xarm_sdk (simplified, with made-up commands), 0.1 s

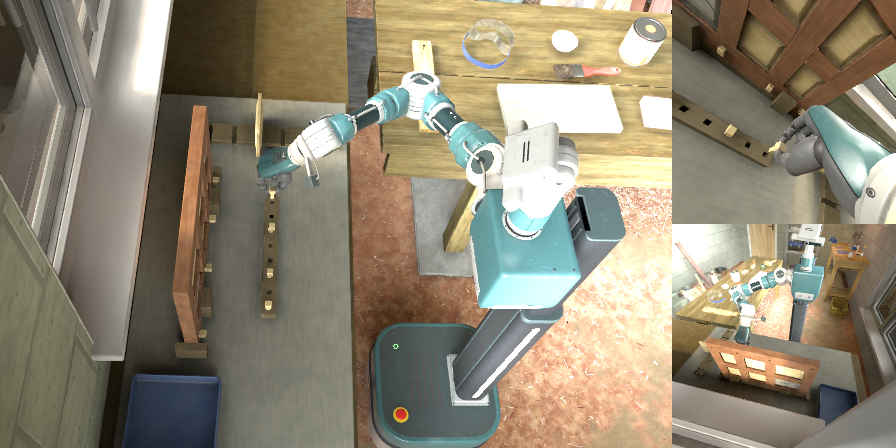R 540 -266 111, 0 0 -100, 100 -2 0, 1, tips 15 36 123, 16 60 125, 7 44 65, -9 41 57, -20 37 57. Base. Camera 559 686 1615, -10 -49 -86, -99 3 10
arm.set_servo_cartesian([539.7, -266.5, 111.2, 179.9, -0.3, 88.8])
arm.set_gripper_position(11)
arm.move_thumb(15.2, 35.5, 123.5)
arm.move_index(16.3, 59.9, 125.1)
arm.move_middle(6.8, 43.6, 64.6)
arm.move_ring(-9.4, 41.4, 57.0)
arm.move_little(-19.8, 36.7, 56.9)
base.move(0.0, 0.0, 0.0)

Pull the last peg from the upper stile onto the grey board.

arm.set_servo_cartesian([539.7, -266.5, 99.5, 180.0, -0.1, 88.6])
arm.set_gripper_position(0)
arm.move_thumb(18.1, 59.6, 113.2)
arm.move_index(20.4, 33.9, 113.3)
arm.move_middle(6.8, 43.6, 64.5)
arm.move_ring(-9.6, 41.1, 57.4)
arm.move_little(-19.1, 36.8, 57.2)
